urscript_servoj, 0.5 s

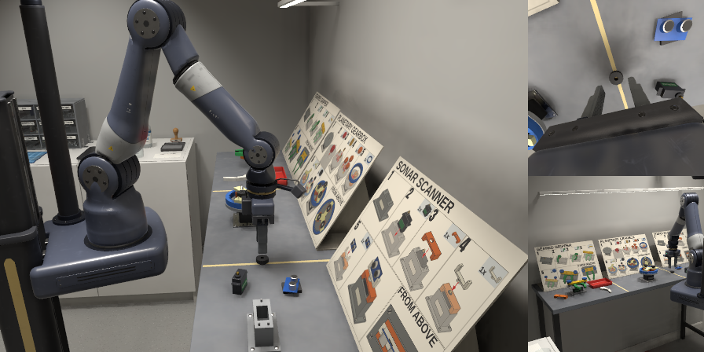R joints 33 30 105 0 46 -17, 370 -203 56, -1 1 -100, -28 -96 0, 45. Torso joints 513. Base. Camera 71 -1026 529, 33 88 -33, 94 -35 -1
servoj([0.5807, 0.5272, 1.8286, 0.0000, 0.8002, -0.2939])
rq_move(151)
set_torso([0.513])
set_base([0.000, 0.000, 0.0000])

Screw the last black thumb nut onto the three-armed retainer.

servoj([0.5827, 0.5735, 1.8393, -0.0019, 0.7427, -0.3250])
